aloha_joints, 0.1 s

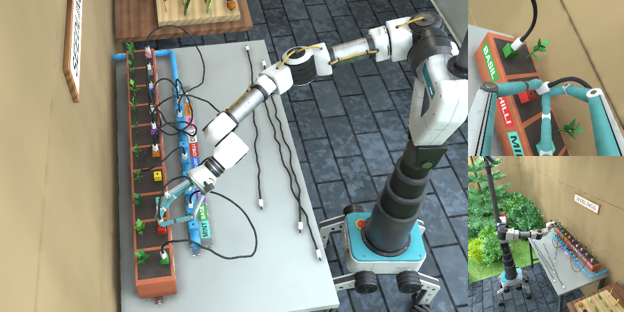R joints 77 0 -83 49 -133 23 -83, 826 274 965, 72 55 -42, 69 -63 35, 8, tips 0 -13 198, -3 8 195, -9 6 197. Torso joints 360. Base. Camera 617 1095 2294, 0 -62 -78, -100 0 0
[1.345, -0.001, -1.443, 0.858, -2.329, 0.403, -1.441, 0.05, 0.000, -0.013, 0.198, -0.003, 0.008, 0.195, -0.009, 0.006, 0.197, 0.360, 0.000, 0.000, 0.000]

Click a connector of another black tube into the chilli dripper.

[1.334, -0.009, -1.448, 0.839, -2.328, 0.388, -1.449, 0.25, 0.000, 0.017, 0.186, -0.027, -0.015, 0.177, 0.030, -0.018, 0.172, 0.360, 0.000, 0.000, 0.000]
